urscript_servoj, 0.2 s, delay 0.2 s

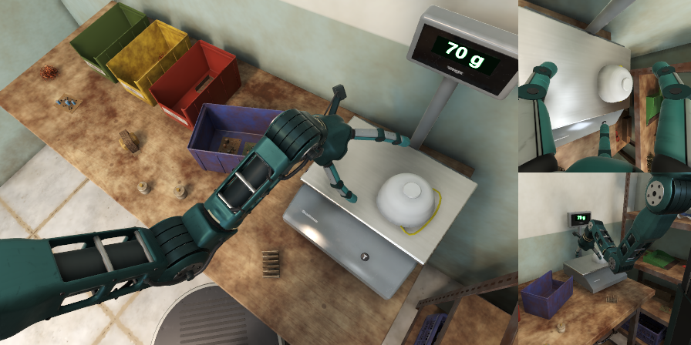R joints 63 29 90 15 -82 86, 315 -542 207, -12 -70 -70, -91 -20 36, 148, tips 0 -84 152, 73 42 152, -73 42 152. Torso joints 765. Camera 17 -359 801, 46 5 -88, -14 -98 -13
servoj([1.1025, 0.5048, 1.5734, 0.2605, -1.4297, 1.4932])
rq_move(0)
set_thumb([0.000, -0.084, 0.152])
set_index([0.073, 0.042, 0.152])
set_middle([-0.073, 0.042, 0.152])
set_torso([0.765])

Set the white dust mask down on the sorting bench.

servoj([1.2900, 0.6238, 1.3610, 0.4010, -1.4065, 1.2471])
